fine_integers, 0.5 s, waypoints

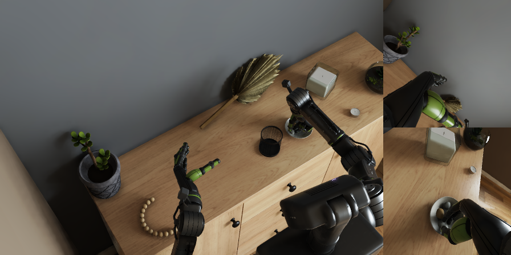R 513 -391 831, 9 37 -93, -20 -90 -38, 8, tips 16 36 123, 23 59 125, 6 61 125, -10 41 59, -21 40 53. L 440 82 1163, 37 -93 3, -91 -36 18, 96, tips 15 12 123, 21 -106 124, 4 -106 125, -13 -107 122, -28 -104 102. Camera -197 469 2373, 50 -28 -82, -53 -85 -3
51284,-39080,83069,-27413,3027,-648,847,1611,3647,12285,2271,5904,12483,603,6083,12454,-958,4094,5890,-2120,4033,5343,44014,8171,116315,15063,-8266,13682,9600,1500,1195,12310,2112,-10563,12425,398,-10616,12531,-1257,-10692,12153,-2816,-10435,10223

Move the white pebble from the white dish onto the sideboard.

51403,-38734,83219,-27401,3008,-634,1575,1455,3120,12487,2339,6245,12583,603,6178,12564,-957,4011,6537,-2118,3931,5939,44031,8183,116313,15053,-8268,13692,9600,1500,1195,12310,2112,-10562,12425,398,-10616,12531,-1257,-10692,12153,-2816,-10435,10223
